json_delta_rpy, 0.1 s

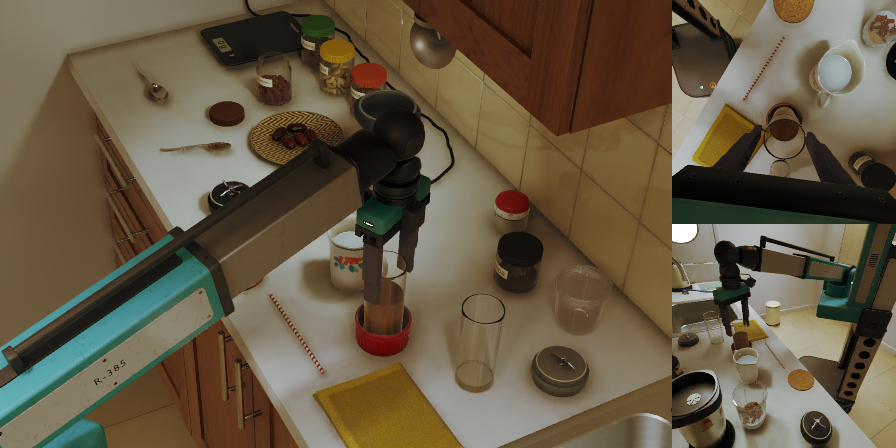R 430 606 1042, 0 0 -100, 31 95 0, 81. Camera 728 -630 2192, -23 74 -64, 95 31 2

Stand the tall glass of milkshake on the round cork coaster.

{"arm": {"position": {"x": 0.4, "y": -0.5, "z": -7.2}}}
